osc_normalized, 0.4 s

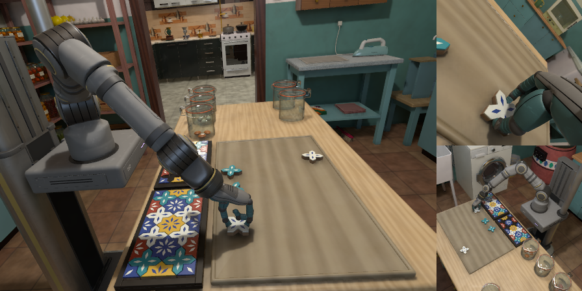R 499 -282 806, 1 0 -100, 100 -6 1, 17, tips 12 18 105, 12 59 106, 6 37 62. Base. Camera 491 -727 1223, -4 90 -44, 100 1 -8

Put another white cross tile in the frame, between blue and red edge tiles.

[-0.001, -0.001, 0.029, 0.000, 0.000, 0.000, 0.97, 0.006, 0.040, -0.011, 0.011, -0.028, -0.007, 0.000, 0.000, -0.016, 0.000, 0.000, 0.000]
